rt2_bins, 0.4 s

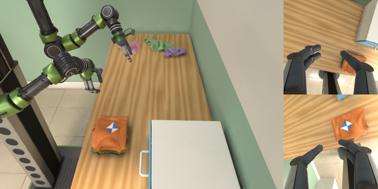R 361 13 1097, 26 19 -95, -24 -94 -26, 40, tips 0 -29 146, 12 28 147, -12 28 147. L 497 227 1125, 36 -1 -93, 17 -98 8, 50, tips 0 34 145, 12 -33 146, -12 -33 147. Base. Camera 608 -779 1765, -3 74 -67, 100 3 -1

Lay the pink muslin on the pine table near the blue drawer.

0 137 137 141 125 121 137 175 128 128 128 128 128 128 128 128 128 127 136 137 130 123 128 154 128 128 128 128 128 128 128 128 128 128 128 128
